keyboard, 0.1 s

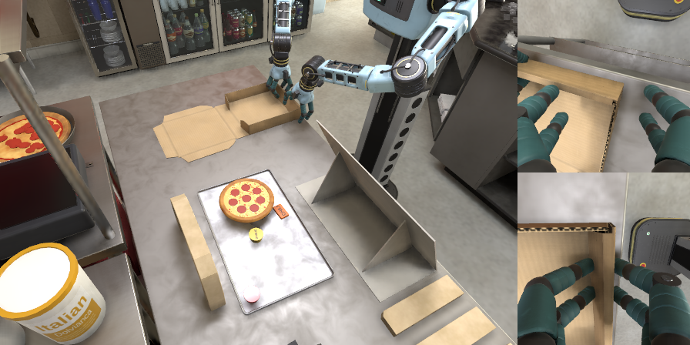R 91 786 1201, -1 100 -1, 89 1 46, 14, tips 19 -16 128, 19 14 128, -19 14 128, -19 -16 129. L 152 769 1056, -17 95 26, 55 31 -77, 92, tips 19 52 131, 19 -56 129, -19 -51 131, -19 52 131. Base. Camera 811, 0 73 68, 100 0 0

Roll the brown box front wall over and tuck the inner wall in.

R> x14 L> r4 x15 index 0 1 1
